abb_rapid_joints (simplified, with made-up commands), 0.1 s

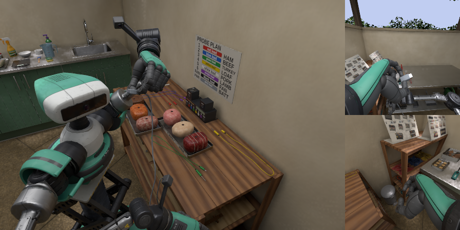R joints 107 75 -90 117 75 -54 82, 537 -215 239, 18 56 -81, 94 -35 -3, 11, tips 18 28 106, 18 66 107, 6 44 74, -10 40 66, -21 39 60. L joints 132 13 -61 69 114 -61 48, 369 -164 659, -20 -71 -67, -75 55 -36, 5, tips 22 -32 106, 21 -60 109, 6 -45 63, -10 -43 56, -22 -42 51. Torso joints 266. Base. Camera 542 -566 905, -17 80 -57, 98 21 0
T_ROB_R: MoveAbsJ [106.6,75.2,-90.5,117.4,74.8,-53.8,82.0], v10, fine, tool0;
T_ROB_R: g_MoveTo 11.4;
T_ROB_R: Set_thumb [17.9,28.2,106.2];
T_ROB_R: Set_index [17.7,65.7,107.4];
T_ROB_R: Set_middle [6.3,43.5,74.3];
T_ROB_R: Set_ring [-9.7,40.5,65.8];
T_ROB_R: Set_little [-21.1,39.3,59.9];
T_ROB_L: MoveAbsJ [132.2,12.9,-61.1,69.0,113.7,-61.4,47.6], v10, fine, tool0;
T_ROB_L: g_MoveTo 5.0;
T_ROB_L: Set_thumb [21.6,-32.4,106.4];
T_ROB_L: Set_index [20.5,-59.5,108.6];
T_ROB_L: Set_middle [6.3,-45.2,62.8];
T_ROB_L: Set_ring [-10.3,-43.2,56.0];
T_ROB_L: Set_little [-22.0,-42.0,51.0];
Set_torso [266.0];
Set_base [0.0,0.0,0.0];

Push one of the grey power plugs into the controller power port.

T_ROB_R: MoveAbsJ [106.6,75.3,-90.5,117.4,74.9,-53.8,81.9], v10, fine, tool0;
T_ROB_R: Set_index [17.6,65.9,107.5];
T_ROB_R: Set_middle [6.3,43.5,74.5];
T_ROB_R: Set_ring [-9.8,40.8,65.9];
T_ROB_R: Set_little [-20.7,39.3,59.9];
T_ROB_L: MoveAbsJ [132.2,12.8,-61.1,69.0,113.6,-61.4,47.6], v10, fine, tool0;
T_ROB_L: g_MoveTo 0.0;
T_ROB_L: Set_thumb [23.2,-44.5,100.4];
T_ROB_L: Set_index [21.0,-47.6,101.5];
T_ROB_L: Set_middle [6.3,-44.5,62.7];
T_ROB_L: Set_ring [-10.4,-43.5,55.8];
T_ROB_L: Set_little [-21.4,-41.2,50.8];
Set_base [0.3,0.6,-0.1];
